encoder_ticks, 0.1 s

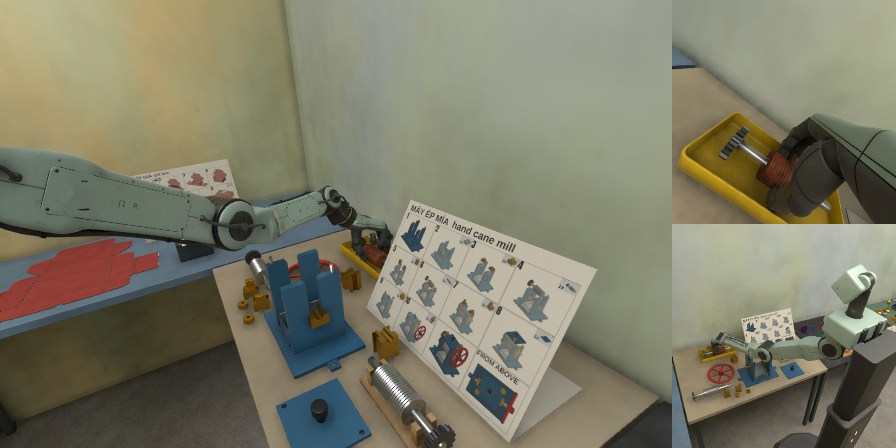R joints -24 52 33 -29 -49 43, 851 274 38, 12 -3 -99, 99 -12 13, 47, tips 19 20 149, 30 87 150, 8 87 150, -13 51 68. Torso joints 628. Base. Camera 261 -510 553, 47 79 -38, 83 -54 -10
1775,2634,2423,1716,1494,2537,47,19,20,149,30,87,150,8,87,150,-13,51,68,628,0,0,2048

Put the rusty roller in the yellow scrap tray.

1775,2632,2425,1717,1491,2536,53,19,16,149,30,91,150,8,91,150,-13,51,68,628,0,0,2048
